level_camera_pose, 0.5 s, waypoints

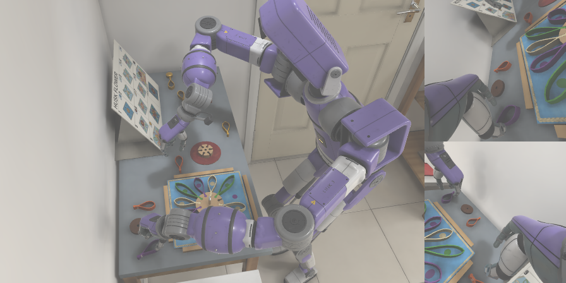R -137 975 855, -1 100 0, -90 0 -43, 22, tips 15 21 124, 15 73 125, 6 43 74, -10 40 66. L -188 1057 563, -23 96 -18, 63 0 -78, 23, tips 15 -20 124, 15 -73 125, 7 -44 74, -10 -40 66. Base. Camera 1106, 0 74 68, 100 1 0
R466744464499600500410500457022t500500500i500500500m500500500r500500500 L453764391477596482563500422023t500500500i500500500m500500500r500500500 B500500500

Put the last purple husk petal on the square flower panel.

R466744464499600500410499457022t500501500i500499500 L453772391477596482563500422018t500495500i500504500
